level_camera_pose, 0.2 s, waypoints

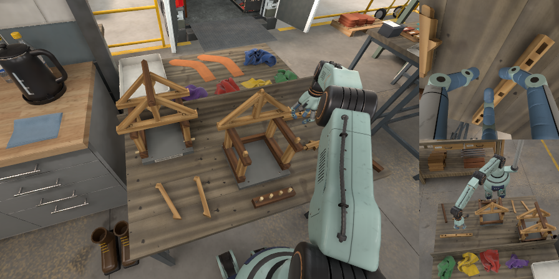R 446 676 650, 0 100 0, -24 -1 97, 36, tips 0 -26 147, 22 13 147, -23 13 147. Base. Head -17 53. Camera 1526, 0 79 61, 100 0 0
R611669412500600500476499597036t500500500i500500500m500500500 B500500500 E500500

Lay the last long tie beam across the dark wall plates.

R612669413499600500476500597036t500498500i499500500 B571454500
